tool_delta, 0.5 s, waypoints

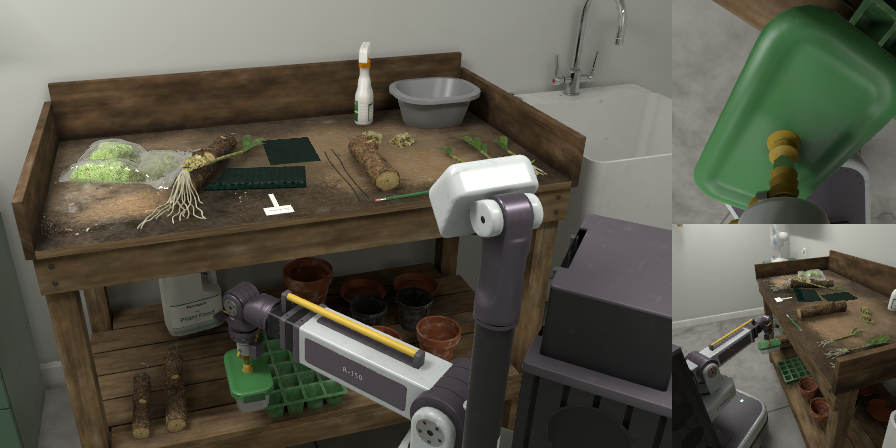R -212 1030 1253, 0 100 0, 49 0 87, 0. Camera 1242, 0 46 89, 100 1 0

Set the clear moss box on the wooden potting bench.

R455416369500500500500
